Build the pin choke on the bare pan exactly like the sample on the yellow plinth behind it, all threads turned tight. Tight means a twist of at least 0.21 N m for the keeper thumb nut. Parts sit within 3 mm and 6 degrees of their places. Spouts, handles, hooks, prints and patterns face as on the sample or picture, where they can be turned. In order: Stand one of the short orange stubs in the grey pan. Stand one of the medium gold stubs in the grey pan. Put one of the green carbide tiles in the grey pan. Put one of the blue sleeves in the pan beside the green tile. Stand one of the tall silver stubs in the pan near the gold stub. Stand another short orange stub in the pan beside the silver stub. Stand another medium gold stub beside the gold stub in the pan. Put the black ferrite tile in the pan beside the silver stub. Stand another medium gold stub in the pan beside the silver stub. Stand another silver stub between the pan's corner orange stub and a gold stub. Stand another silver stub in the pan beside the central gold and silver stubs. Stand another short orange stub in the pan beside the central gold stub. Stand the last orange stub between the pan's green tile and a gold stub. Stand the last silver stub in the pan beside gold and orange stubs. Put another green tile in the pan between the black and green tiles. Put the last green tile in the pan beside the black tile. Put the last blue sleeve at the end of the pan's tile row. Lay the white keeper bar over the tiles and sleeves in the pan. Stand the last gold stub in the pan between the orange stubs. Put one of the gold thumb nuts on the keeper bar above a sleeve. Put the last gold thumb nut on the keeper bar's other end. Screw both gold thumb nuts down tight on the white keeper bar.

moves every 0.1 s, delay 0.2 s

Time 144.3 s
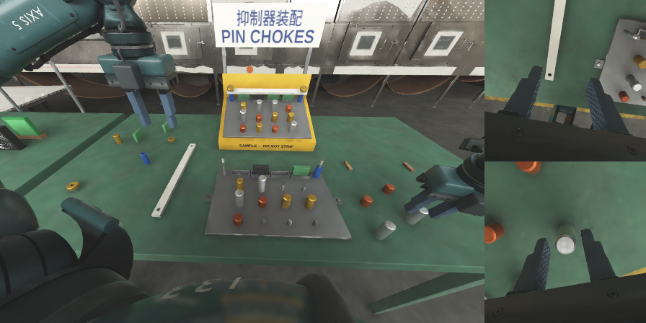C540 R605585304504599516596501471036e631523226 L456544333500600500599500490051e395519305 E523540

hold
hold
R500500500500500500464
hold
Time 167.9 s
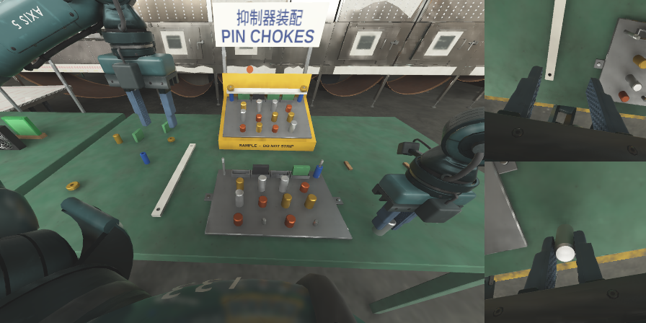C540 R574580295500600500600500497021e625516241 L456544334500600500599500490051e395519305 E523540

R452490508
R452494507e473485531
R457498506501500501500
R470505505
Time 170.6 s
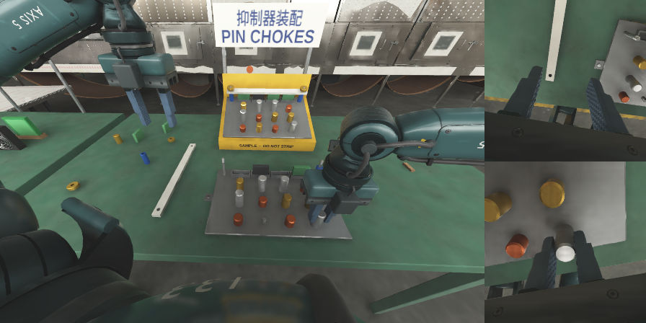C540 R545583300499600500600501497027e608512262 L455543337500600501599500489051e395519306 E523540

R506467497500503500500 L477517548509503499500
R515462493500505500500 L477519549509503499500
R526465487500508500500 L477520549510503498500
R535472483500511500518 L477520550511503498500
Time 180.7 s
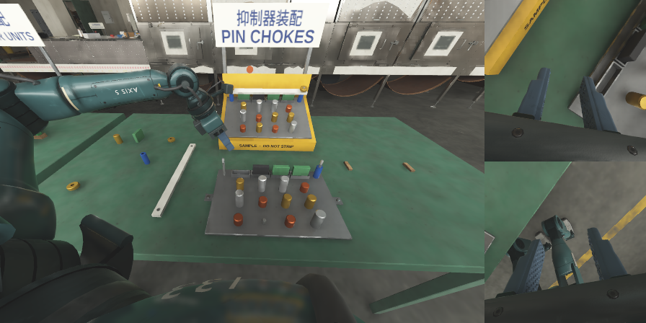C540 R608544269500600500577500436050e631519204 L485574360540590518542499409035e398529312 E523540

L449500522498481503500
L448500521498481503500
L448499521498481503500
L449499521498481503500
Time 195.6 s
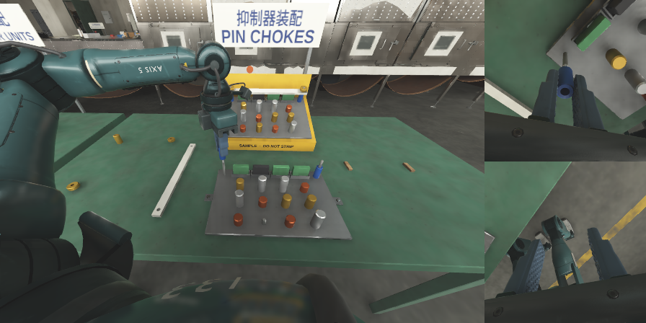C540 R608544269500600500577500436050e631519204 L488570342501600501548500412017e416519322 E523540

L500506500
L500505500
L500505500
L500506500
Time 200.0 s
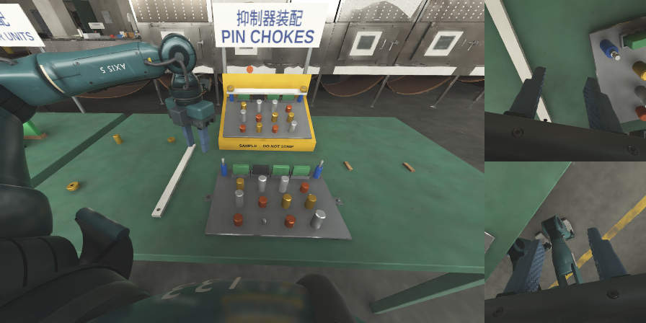C540 R608544269500600500577500436050e631520204 L467568344500600501591500458044e401523313 E523540

L474509503500481500500
L473511503500481500500
L474513502500483500500
L480516502500489501500
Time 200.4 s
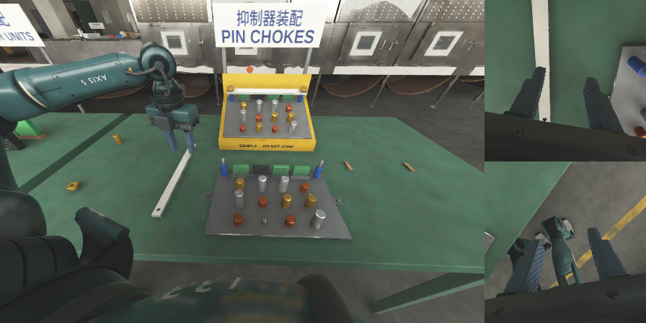C540 R608544269500600500577500436050e631520204 L457571345500600501599500483044e393528307 E523540

L487516502500494501500
L494509501
hold
hold
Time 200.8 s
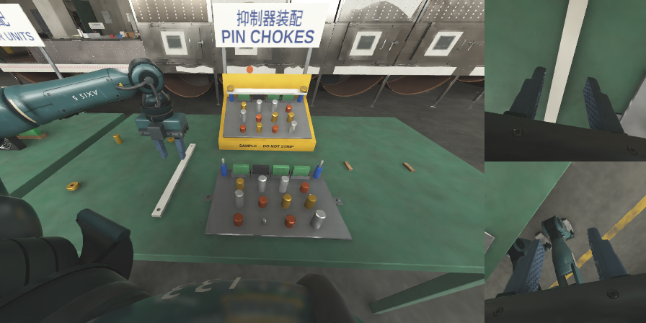C540 R608544269500600500577500436050e631520204 L450577346500600501600501495044e390532304 E523540

hold
L500500500
L500503500499500500492
L500513501499500499500
L500522502
L500528502499500499500
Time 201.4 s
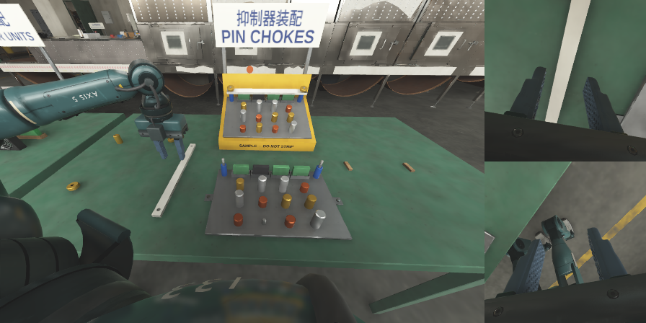C540 R608544269500600500577500436050e631520204 L450578346500600500600500494036e390533304 E523540

L500528502499500499500
L500522501
L500513500500500499500e500498499
L500506499e500497499
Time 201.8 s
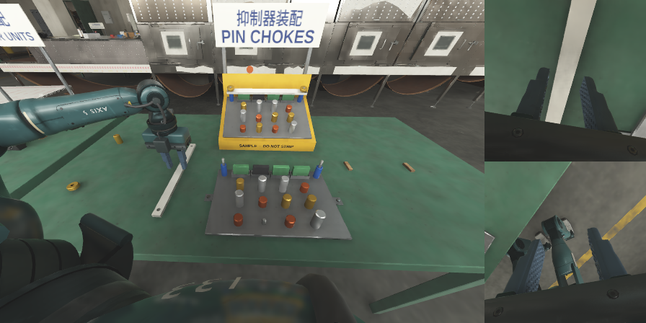C540 R608544269500600500577500436050e631519204 L450591347501600499600499494036e390535304 E523540

hold
hold
L500500500500500500464
hold
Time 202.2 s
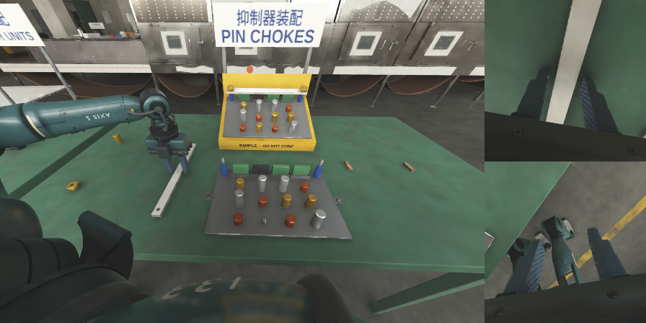C540 R608544269500600500577500436050e631519204 L450592347502600499600498494036e389534303 E523540

hold
hold
hold
hold
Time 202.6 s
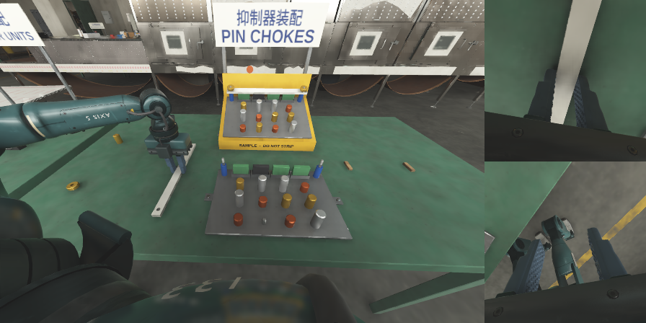C540 R608544269500600500577500436050e631519204 L450592347502600499600498494022e389534303 E523540

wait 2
L500488500500502500500
L501476500500504500500
L503466500501509500500
L506460500501515501500
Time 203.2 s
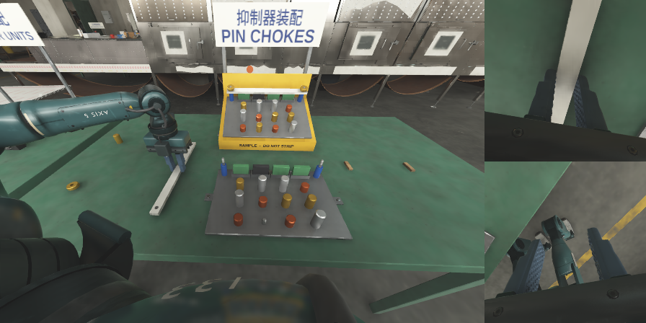C540 R608544269500600500577500436050e631519204 L451585347502600499599498490022e390533303 E523540

L509460500500517501500
L513464499500518500500
L519470498500518500500
L524475498500518500500
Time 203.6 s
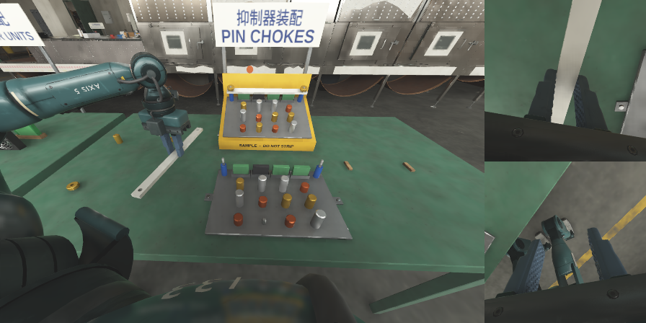C540 R608544269500600500577500436050e631519204 L454571347501600499594499467022e393528306 E523540

L528483498501517500500
L530490498501517500500e520484514
L530497498500518500500e521486514
L531501498500518500500e521489514
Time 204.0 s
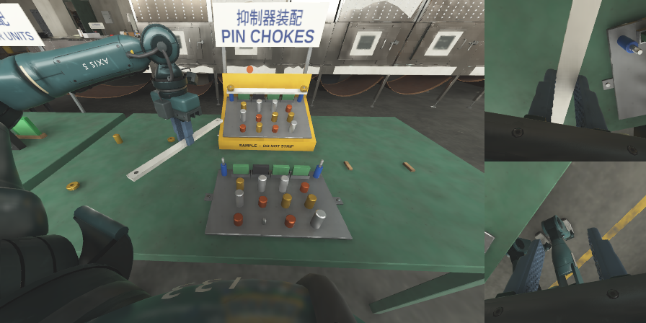C540 R608544269500600500577500436050e631519204 L468562346501600500580500440022e401522312 E523540

L531503497500517500500
L531503497500517500500
L531503498500518500500
L532502498500518499500
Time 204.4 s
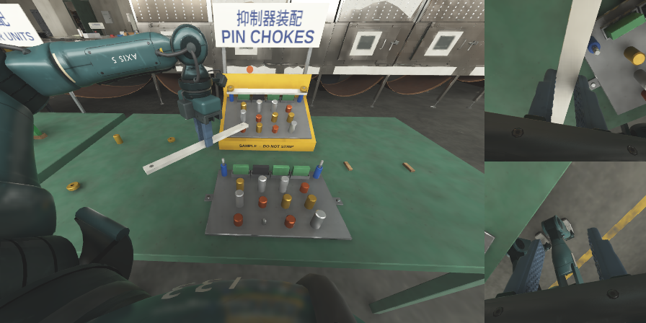C540 R608544269500600500577500436050e631520204 L480564345500600500564500423022e411518319 E523540

L532502497500517499500
L532503497501517500500
L532503498500518500500
L534503497500518500500e530495509
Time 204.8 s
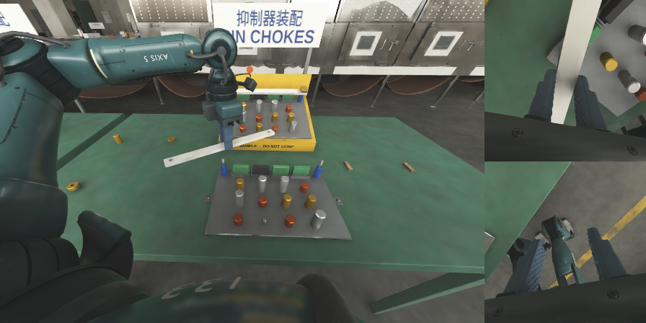C540 R608544269500600500577500436050e631520204 L494565344500600500540500409022e422516324 E523540

L535503497500517499500e531496508
L537504497500517499500e533499508
L539506497500517500500e536500507
L538509497500516500500
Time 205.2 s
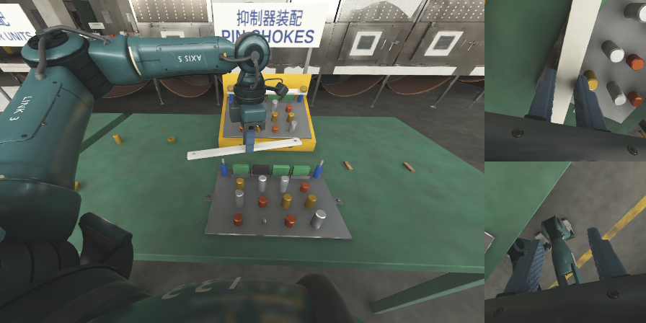C540 R608544269500600500577500436050e631519204 L510567342501600500514500401022e437515328 E523540

L529512498500511500500
L517513499501505499500
L507508499
L501502499500500500500
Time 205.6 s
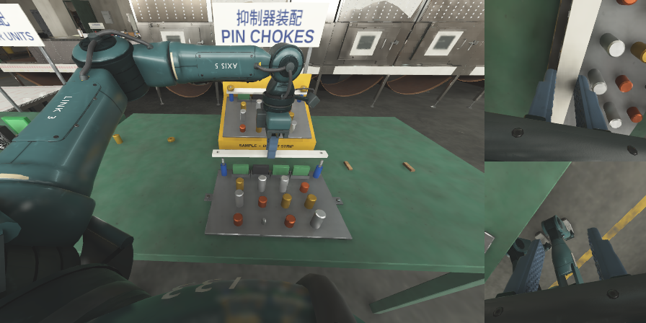C540 R608544269500600500577500436050e631519204 L523571342501600500497500400022e449516330 E523540

L500500500
hold
hold
L501500500
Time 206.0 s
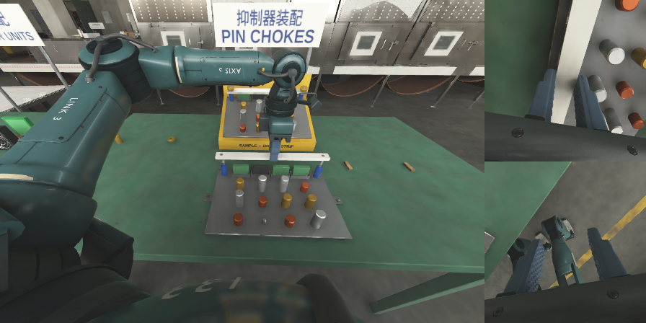C540 R608544269500600500577500436050e631519204 L523572342501600500497500400022e449517330 E523540

L503502500499500501500
L503504500
L501505500
L500505500
L499506500
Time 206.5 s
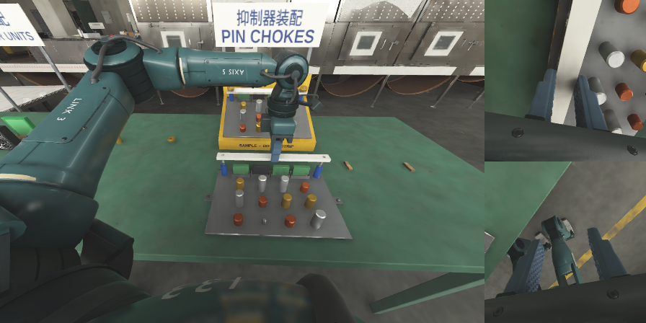C540 R608544269500600500577500436050e631519204 L524574342500600499497499400022e451517331 E523540

L499506500
L500505500
L500504500
L500505500
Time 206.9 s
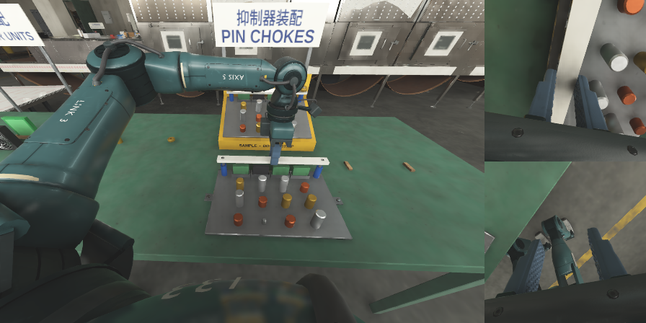C540 R608544269500600500577500436050e631519204 L524576342500600499497499400022e451519331 E523540

L500505500
L500505500
L500505500
L500503500
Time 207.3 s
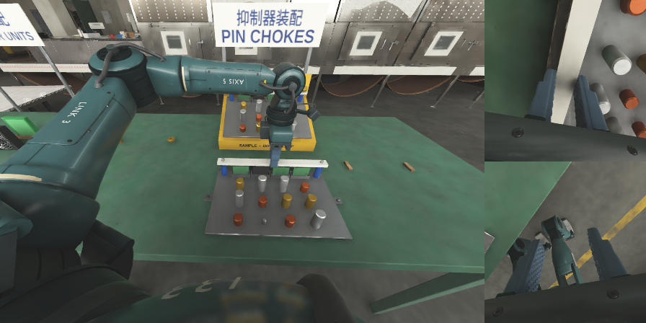C540 R608544269500600500577500436050e631519204 L524578342500600499497499400022e451520331 E523540

hold
hold
L500501500500500500511
hold
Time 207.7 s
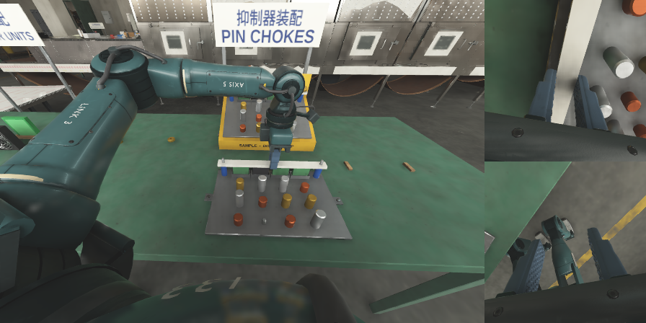C540 R608544269500600500577500436050e631519204 L524580342500600499497499400022e451520332 E523540

L500500500
hold
L500493500
L499482500
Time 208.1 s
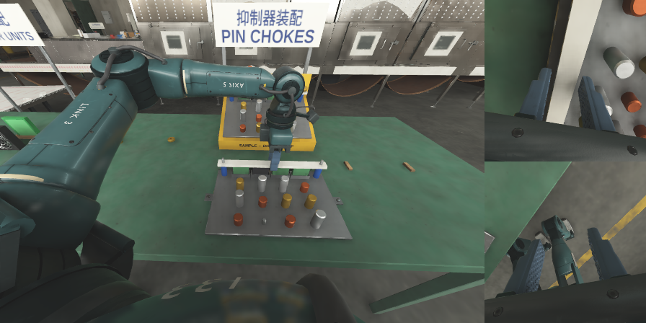C540 R608544269500600500577500436050e631519204 L524580342500600499497499400033e451520332 E523540

L489476503500497500500
L472476509500492499500
L459482514500489499500
L452491516500488499500e456497492
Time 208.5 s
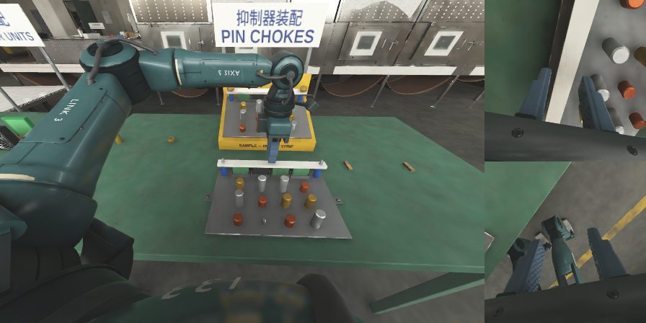C540 R608544269500600500577500436050e631519204 L518571343501600499503499400033e445517330 E523540

L449498517500486499512
L449501517501485499500
L450503517501485499500
L450502517500484499500
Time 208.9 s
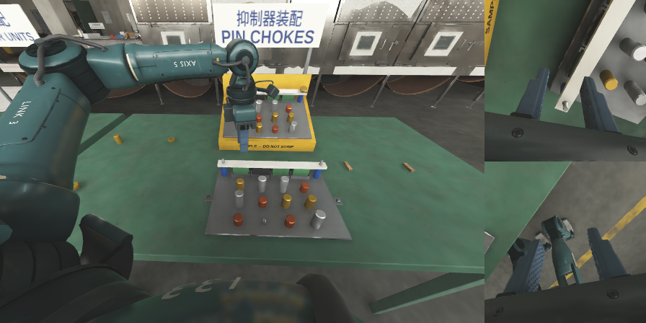C540 R608544269500600500577500436050e631520204 L496569351503600500523500403045e425518326 E523540

L449502517500484499500
L450502517501483498500
L450502517502483498500
L449502517501483499500e472509480
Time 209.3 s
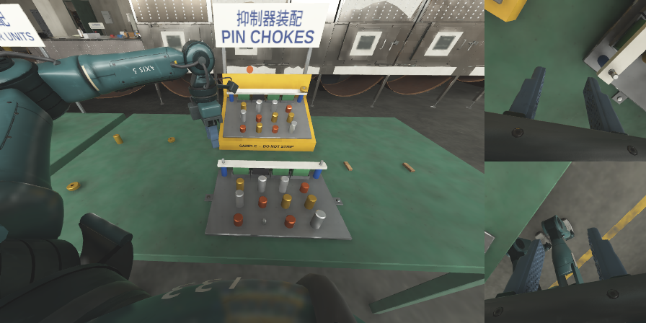C540 R608544269500600500577500436050e631520204 L471570359506600502550499413045e408524319 E523540

L449502518501482499500e475509480
L450502518502482499500e478510481
L450503517502482499500
L449502517501482499500
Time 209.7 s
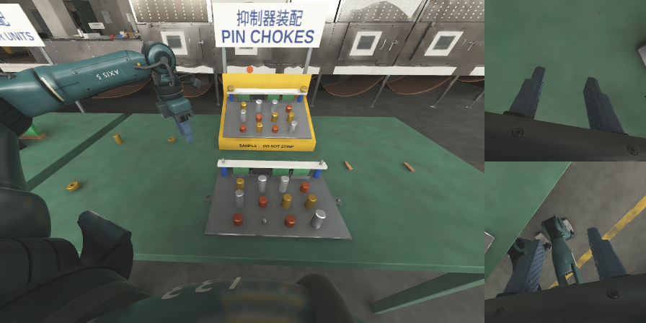C540 R608544269500600500577500436050e631519204 L451571366507600506569499427045e396528310 E523540

L449502518501483499500
L449502518502483500500
L449502517502483500500
L449502517502483500500
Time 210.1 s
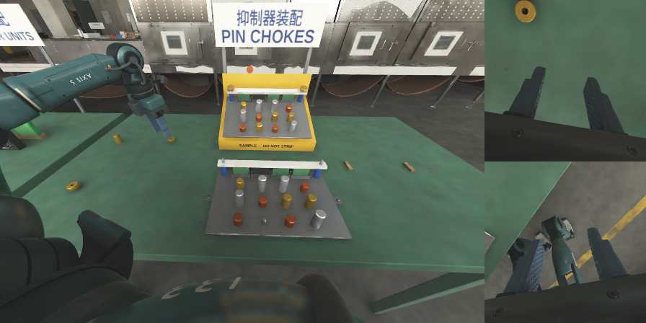C540 R608544269500600500577500436050e631519204 L428572373506599509586499448045e390532304 E523540

L450502518502484500500
L449502518502484499500
L449503518502485500500
L449503518502486500500e504495503
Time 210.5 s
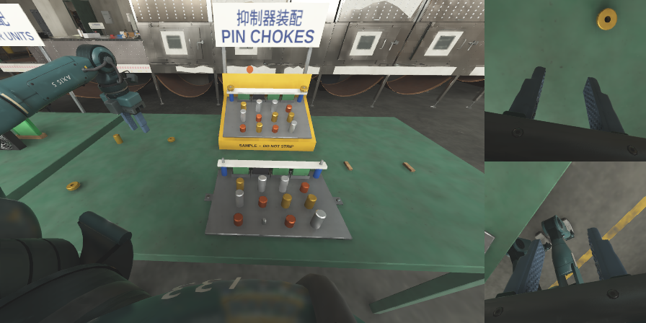C540 R608544269500600500577500436050e631519204 L405573381505599513596499472045e388534302 E523540

L451503518503487500500
L453505517502488500500
L461510514501491501500
L475513510501495501500
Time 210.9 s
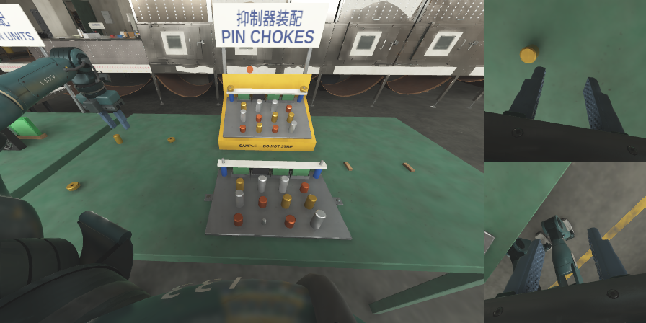C540 R608544269500600500577500436050e631520204 L381576388502599516600499494045e392532306 E523540

L488511505
L496506502
hold
hold
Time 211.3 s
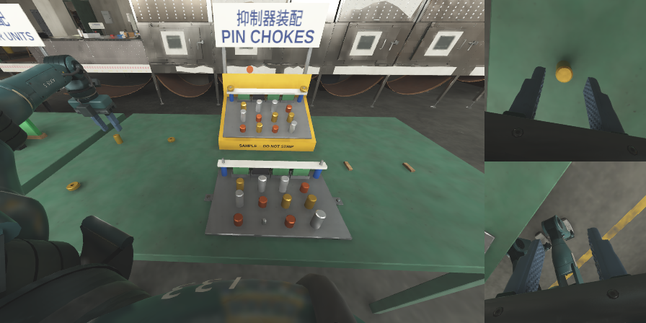C540 R608544269500600500577500436050e631520204 L376579390501599517600500497045e394533309 E523540

hold
L500507500500500500492
L500515499
L500519499
L500519500
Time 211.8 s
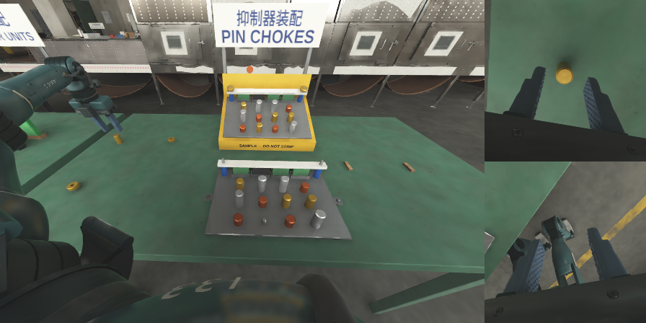C540 R608544269500600500577500436050e631520204 L376581390500599517600500497040e394534308 E523540

L500515500
L500510500
L500505500
hold
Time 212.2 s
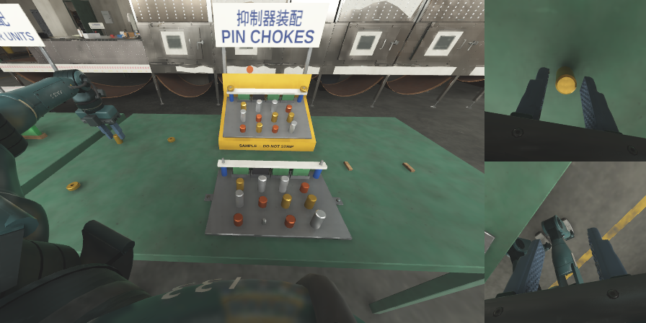C540 R608544269500600500577500436050e631519204 L376589390500599517600500496037e393536308 E523540

hold
L500500500500499500464
hold
hold
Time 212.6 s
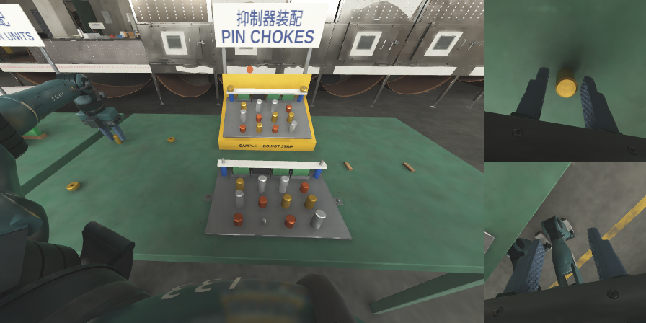C540 R608544269500600500577500436050e631520204 L376590390500599517600500497032e393536308 E523540

hold
hold
hold
L504490497
L511481492
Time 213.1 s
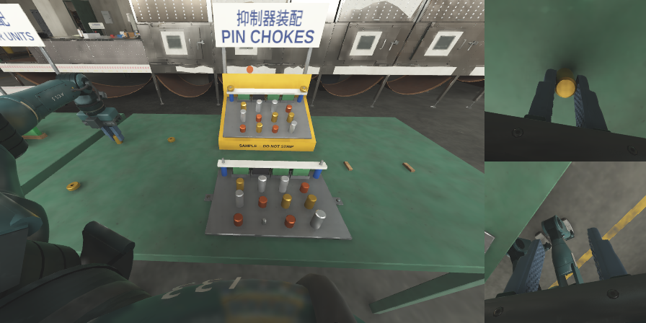C540 R608544269500600500577500436050e631520204 L376590390500599517600500497021e393536308 E523540

L524481484
L536485477500499500500
L542489473500498500500
L544493471500498500500
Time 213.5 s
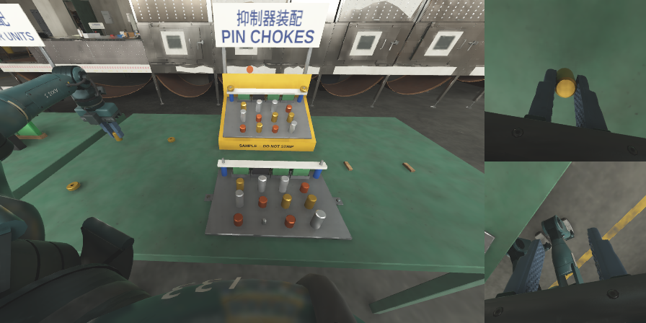C540 R608544269500600500577500436050e631519204 L386582384500598517600500498021e387537300 E523540

L545495470500498499500
L545496471499497499500
L545496471499497499500
L545496471499498500500
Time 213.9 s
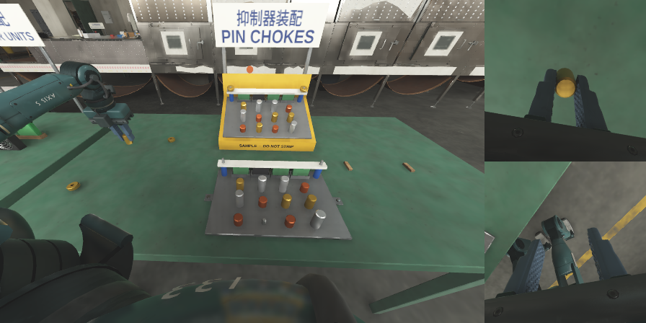C540 R608544269500600500577500436050e631519204 L403580373500598518600500501021e382540292 E523540

L545496471500498500500
L545496471500497499500
L545496471499497499500
L546496471499498500500
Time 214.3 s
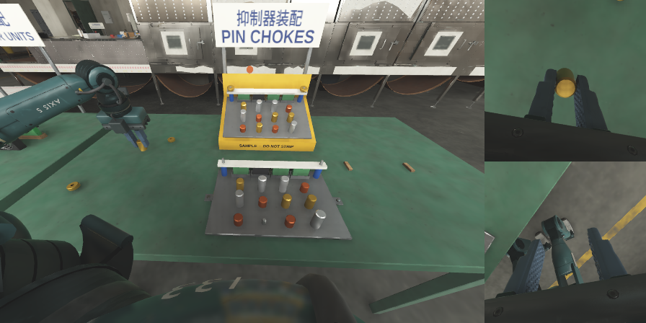C540 R608544269500600500577500436050e631519204 L422578360499598519600500505021e381540291 E523540

L545496472499498500500
Re500501500 L545496471499497499500e510487516
L545496471500497499500
L546495471500497500500
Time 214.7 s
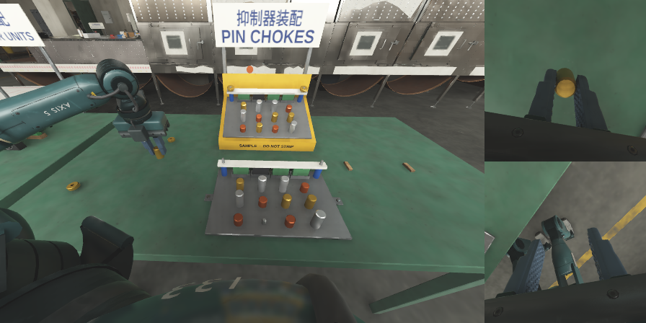C540 R608544269500600500577500436050e631520204 L442576348498598518600500509021e385537297 E523540

L545496471499498500500
L545496472499498499500
L545496472499497499500
L545496471500497500500e537472528
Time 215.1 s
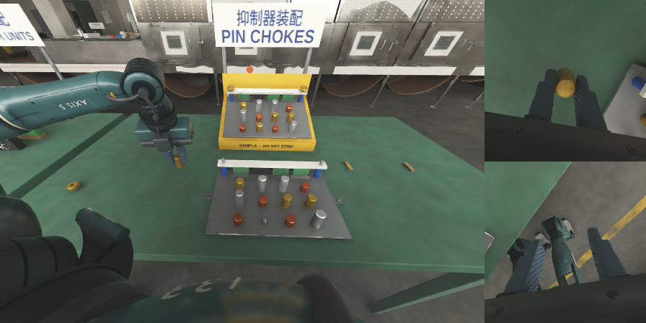C540 R608544269500600500577500436050e631519204 L462574335498598518599500513021e394528307 E523540

L545495472500498500500
L546495471500498499500
L545496471499498499500
L545496472499498499500
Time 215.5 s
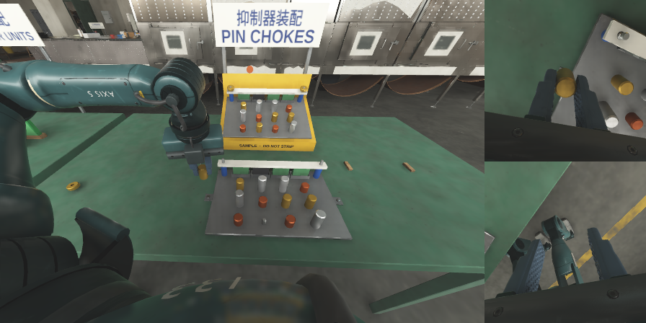C540 R608544269500600500577500436050e631520204 L482572323497598518599500517021e412517319 E523540

L546497472500498499500e558477512
L545501472500498500500e559480508
L540510474500498500500e555489506
L535519479499498499500e549498505
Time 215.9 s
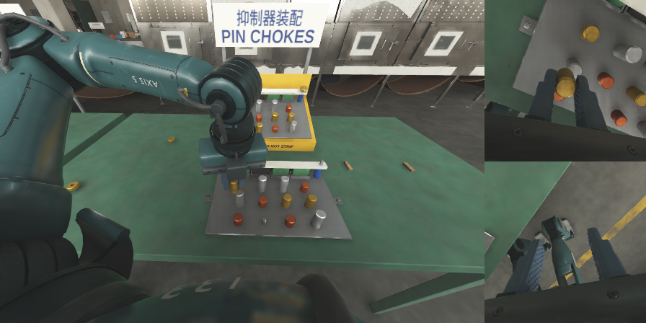C540 R608544269500600500577500436050e631520204 L504571309496598518598500520021e437507325 E523540

L522523487
L509521494
L502513499
hold
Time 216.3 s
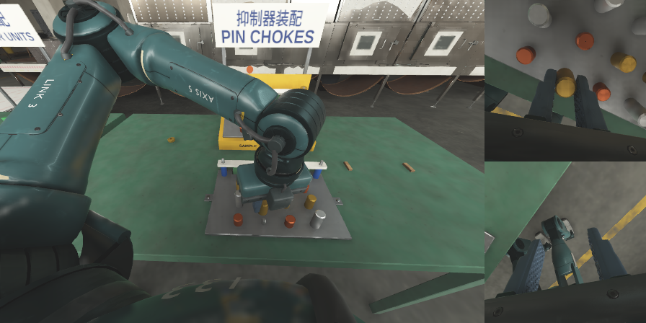C540 R608544269500600500577500436050e631520204 L514579302496598517598500522021e452508327 E523540

L500500500
hold
L500500500
L500502499
L501503499
L501504499
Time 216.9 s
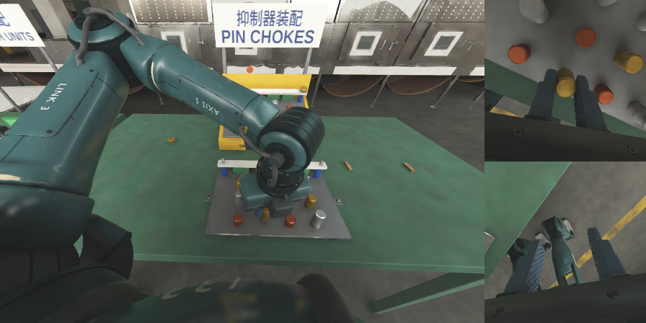C540 R608544269500600500577500436050e631520204 L515581302497599517598499522021e453509327 E523540

L500505500
L500506500
L500505500
L500505500
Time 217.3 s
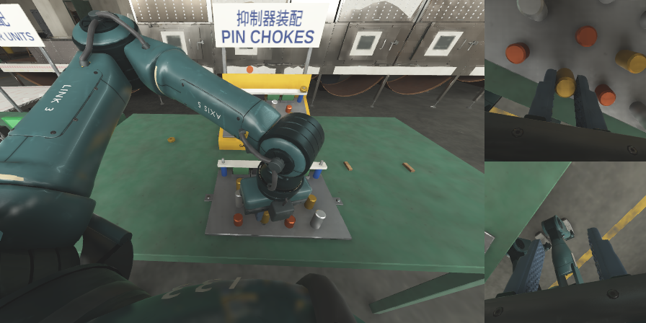C540 R608544269500600500577500436050e631520204 L515583302497598517598499522021e454510328 E523540

L500506500
L500506500
L500505500
hold
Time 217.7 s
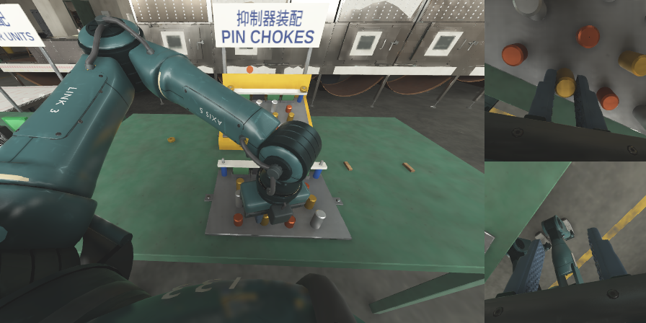C540 R608544269500600500577500436050e631520204 L515586302497598517598499522021e455511328 E523540

hold
hold
L500500500501500500511
hold
